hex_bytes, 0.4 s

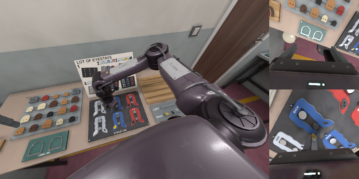R -163 603 288, 0 100 0, 87 0 -48, 15. L -511 359 70, 0 100 0, 85 0 52, 110. Base. Head -31 53. Camera 632, 0 80 60, 100 0 0

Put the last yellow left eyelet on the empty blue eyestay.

7FE803869800800800EF4800800800800800800000800800800800800
